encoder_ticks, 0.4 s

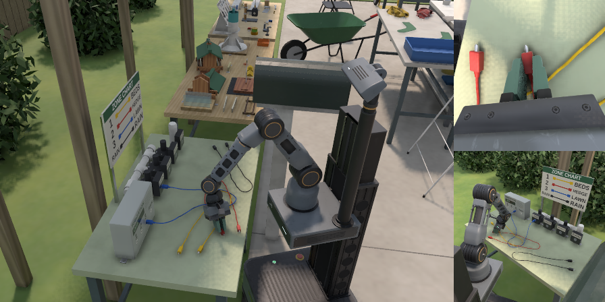R joints 0 29 115 36 49 -131, 450 84 840, -10 45 -89, 97 22 0, 13. Torso joints 439. Base. Camera 755 1289 2061, -22 -80 -56, -97 25 2
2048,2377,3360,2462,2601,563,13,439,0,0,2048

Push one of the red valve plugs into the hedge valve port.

2087,2288,3376,2446,2639,653,0,439,0,0,2048
